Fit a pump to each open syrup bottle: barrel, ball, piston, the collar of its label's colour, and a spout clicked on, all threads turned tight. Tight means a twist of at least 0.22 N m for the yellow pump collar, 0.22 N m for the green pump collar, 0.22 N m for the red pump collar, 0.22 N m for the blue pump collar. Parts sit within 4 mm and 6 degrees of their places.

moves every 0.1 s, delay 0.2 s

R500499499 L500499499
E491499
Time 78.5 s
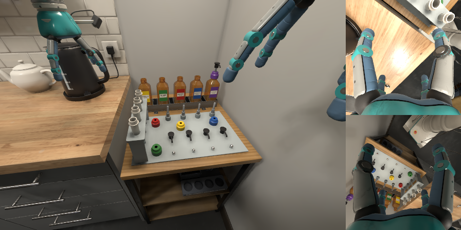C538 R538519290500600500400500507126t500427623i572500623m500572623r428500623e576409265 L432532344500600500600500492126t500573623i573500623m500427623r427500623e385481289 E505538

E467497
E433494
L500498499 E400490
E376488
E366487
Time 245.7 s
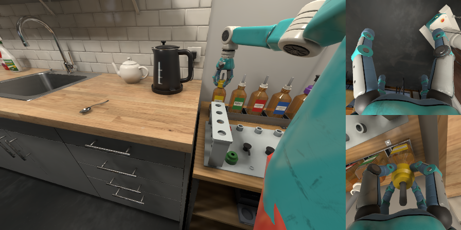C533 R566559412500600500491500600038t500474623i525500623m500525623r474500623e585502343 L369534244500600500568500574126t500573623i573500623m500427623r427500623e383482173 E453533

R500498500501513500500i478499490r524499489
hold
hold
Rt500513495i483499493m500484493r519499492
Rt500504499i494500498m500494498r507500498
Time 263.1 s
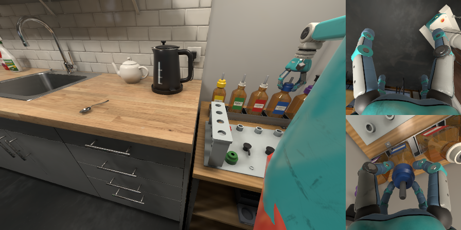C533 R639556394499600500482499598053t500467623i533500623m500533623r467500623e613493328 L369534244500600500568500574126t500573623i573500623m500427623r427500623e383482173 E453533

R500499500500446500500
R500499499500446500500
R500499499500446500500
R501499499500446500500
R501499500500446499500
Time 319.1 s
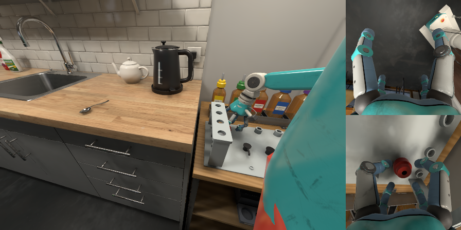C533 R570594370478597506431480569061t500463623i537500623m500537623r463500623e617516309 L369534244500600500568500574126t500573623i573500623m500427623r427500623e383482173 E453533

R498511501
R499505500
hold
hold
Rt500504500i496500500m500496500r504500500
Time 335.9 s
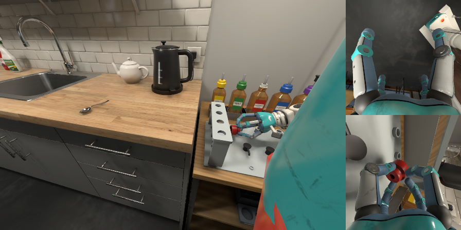C533 R575588358415547521485438577029t500471622i515500618m500514618r470500623e614534280 L369534244500600500568500574126t500573623i573500623m500427623r427500623e383482173 E453533

R509498499495500482500t500502499i506500502m500506502r504501499
R508499498495500482500i504500501m500504501r504501499
R507499499495499482500r504501499
R506499500496499482500t500507498i496500498m500497498r509502497
R505500499496500482500t500511497i490500496m500490496r515502495
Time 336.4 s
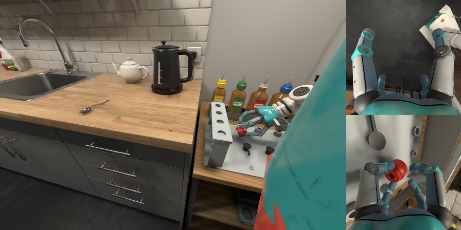C533 R580588357436575516467453582042t500469623i525500622m500524622r470500623e623524281 L369534244500600500568500574126t500573623i573500623m500427623r427500623e383482173 E453533

R504501499496501482500t500515495i485500494m500485494r520501492
R504501500496500481500r520501492
R504502500495500481500t500511497i496500499m500496499r517501494
R503502500495500482500t500507498i505500502m500505502r513502496
R502503500496500482500t500504499i509500504m500509504r510502497
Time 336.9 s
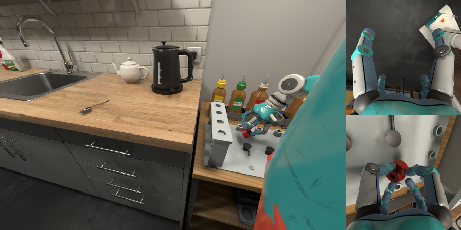C533 R583589357465593509453474585028t500472623i514500617m500513617r470500623e627515289 L369534244500600500568500574126t500573623i573500623m500427623r427500623e383482174 E453533

R502504500496500482500t500503499i510500504m500510504r507502498
R502504501496501481500t500502499i508500503m500508503r505502499
R502504501496501481500t500502499i507500502m500507502r504501499
R502504500496500482500r504501499
R502505500497500482500t500506499i499500500m500499500r508502498
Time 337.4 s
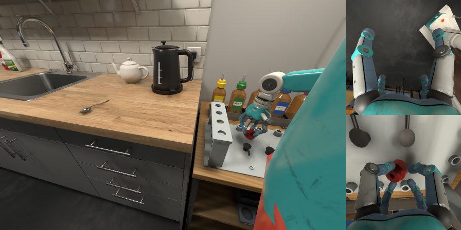C533 R585592357498600501449498586038t500470623i522500621m500521621r470500623e624512301 L369534244500600500568500574126t500573623i573500623m500427623r427500623e383482173 E453533

R501506501497500482500t500510497i492500497m500492497r513502496
R500505501497500483500t500514495i485500494m500486494r519501493
R500504500497500485500i489500495m500489495r518501493
R501502500498500491500t500509497i498500499m500498499r514501495
R501500499t500505499i506500503m500506503r510502497
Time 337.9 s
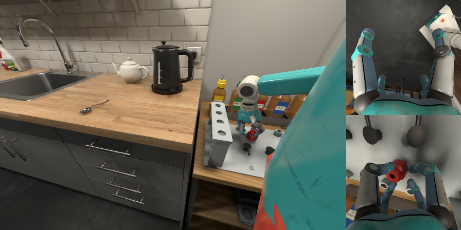C533 R586595357531595495453520586034t500471623i519500620m500518619r470500623e615515312 L369534244500600500568500574126t500573623i573500623m500427623r427500623e383482173 E453533

Rt500503499i509500504m500509504r508502498
R500499499t500502499i509500503m500509503r506502498
R500499500500500500500t500502499i508500502m500508502r504501499
R500501500500500499500i505500501m500504501r504501498
R500504500501500497500t500507498i498500499m500497499r509502497
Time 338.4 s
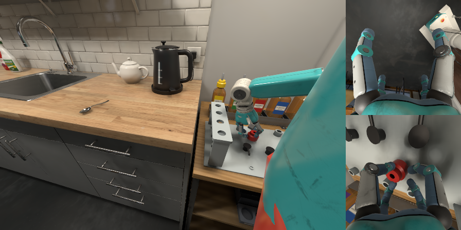C533 R587596357539592493454525585037t500470623i521500621m500520620r470500623e613517315 L369534244500600500568500574126t500573623i573500623m500427623r427500623e383482173 E453533

R500505500501500496500t500512496i489500496m500489496r515501494
R500504500501500496500t500515495i486500494m500486494r519501493
R500504500500500497500i489500496m500489496r519501493
R500504500500500497500t500510497i495500498m500495498r515501495
Rt500503499i503500502m500503502r505500499
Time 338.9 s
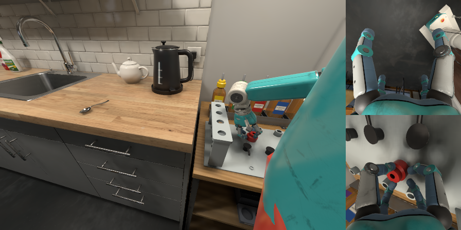C533 R587598357544590494456527586031t500471622i517500619m500516618r471500622e610519315 L369534244500600500568500574126t500573623i573500623m500427623r427500623e383482173 E453533

Rt500498500i508500503m500508503r499500500
Rt500497500i509500503m500509503r498500500
Rt500497500i508500502m500508502r497500500
R500499500t500496500i507500501m500507501r496500500
Rt500491500i514500502m500515502r492500500
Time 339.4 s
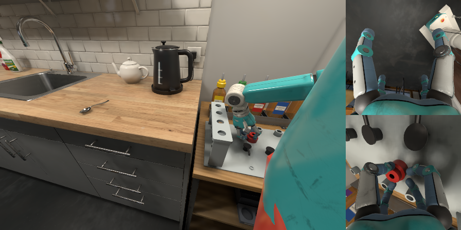C533 R587599357546589494457528586035t500469623i518500619m500517619r468500623e609520316 L369534244500600500568500574126t500573623i573500623m500427623r427500623e383482173 E453533

Rt500494500i514500503m500515503r494500500
Ri512500502m500514502r496500500
Ri508500502m500508502
R501498499500500501500m500505501
R503494499501500507500
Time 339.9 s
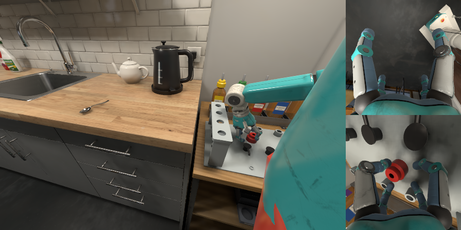C533 R587599357546589494457528586059t500461623i534500622m500534622r462500623e609520316 L369534244500600500568500574126t500573623i573500623m500427623r427500623e383482173 E453533

R505490498502500512500t500501500
R506489497502500516500
R507490497502499517500t500500501i499500500m500499500r501500500
R508492498503499517500t500501500i500500499m500500501
R508494497503500517500i500500499
